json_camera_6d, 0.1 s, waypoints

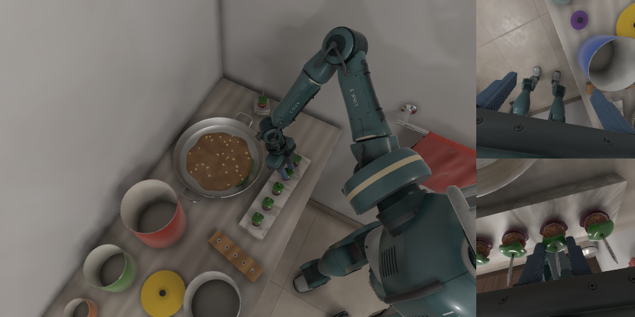R 168 43 1112, 35 61 71, 54 -75 37, 32. L 22 422 661, 0 46 89, -42 -81 41, 110. Base. Camera 1083, 1 -46 -89
{"right": {"position": [0.168, 0.043, 1.112], "rotation": [-0.763, -0.258, 0.593, 0.545, -0.751, 0.374], "gripper": 0.032}, "left": {"position": [0.022, 0.422, 0.661], "rotation": [-0.906, 0.374, -0.197, -0.423, -0.807, 0.413], "gripper": 0.110}, "base": [0.000, 0.000, 0.000]}

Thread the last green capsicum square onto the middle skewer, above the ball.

{"right": {"position": [0.168, 0.043, 1.112], "rotation": [-0.763, -0.256, 0.593, 0.543, -0.752, 0.374], "gripper": 0.031}, "left": {"position": [0.022, 0.422, 0.661], "rotation": [-0.906, 0.374, -0.197, -0.423, -0.807, 0.413], "gripper": 0.110}, "base": [0.000, 0.000, 0.000]}
